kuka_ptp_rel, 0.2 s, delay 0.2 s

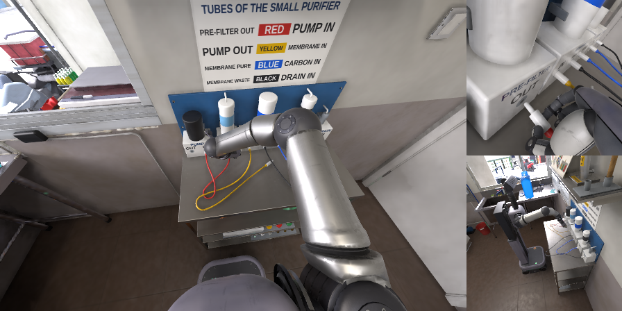R joints 110 6 40 86 82 66 -12, 576 -58 34, 36 17 -92, 19 -98 -11, 4, tips 16 26 90, 15 49 91, 5 38 52, -8 37 46. Torso joints 722. Base. Head -8 52. Camera 126 -11 608, 61 -9 -79, -14 -99 0

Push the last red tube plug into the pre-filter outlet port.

PTP_REL {A1 -0.42, A2 -0.13, A3 0.05, A4 -1.25, A5 0.21, A6 -0.13, A7 -0.91}
GRIP(0.0)
